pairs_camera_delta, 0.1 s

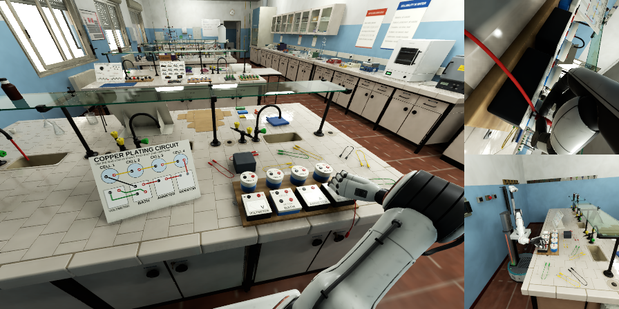R 539 130 868, 16 -27 95, -99 -6 15, 0, tips 24 53 154, 26 79 156, 9 62 96, -14 57 85, -31 57 76. Base. Camera 1599, 0 -81 -58

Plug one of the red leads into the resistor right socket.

position x=+0 y=-11 z=-7 rotation rx=+0.1 ry=+0.0 rz=-0.1 grip=+3 thumb thumb_x=+0 thumb_y=-3 thumb_z=+0 index index_x=-1 index_y=+5 index_z=+0 middle middle_x=-1 middle_y=+0 middle_z=+9 ring ring_x=-1 ring_y=+0 ring_z=+7 little little_x=+1 little_y=-1 little_z=+7 | base forward=+0 left=+0 turn_left=+0.0
